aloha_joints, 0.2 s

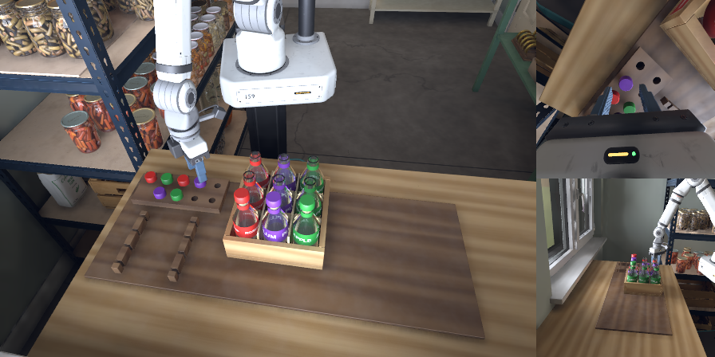R joints 26 33 127 0 21 32, 434 -179 77, 0 0 -100, 84 54 0, 48. Torso joints 536. Camera 1067 11 702, -69 -1 -73, 4 100 -5
[0.447, 0.570, 2.208, -0.002, 0.362, 0.558, 0.44, 0.536]

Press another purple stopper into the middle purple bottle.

[0.447, 0.619, 2.205, -0.002, 0.316, 0.559, 0.44, 0.536]
